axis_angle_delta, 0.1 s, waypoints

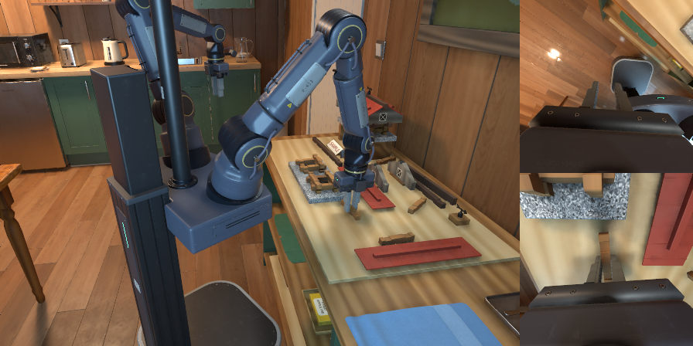R 371 -323 32, 0 0 -100, 92 -40 0, 15. L 316 327 283, 0 0 -100, 0 -100 0, 29. Base. Camera -418 -873 610, 55 71 -44, 78 -62 -1

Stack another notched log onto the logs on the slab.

right position: 0.0 0.0 1.3; rotation: 0.06 0.50 0.86 0.7; gripper: 0.0
left position: 0.0 0.0 0.0; rotation: 0.15 -0.04 -0.99 0.7
base: 0.0 0.0 0.0
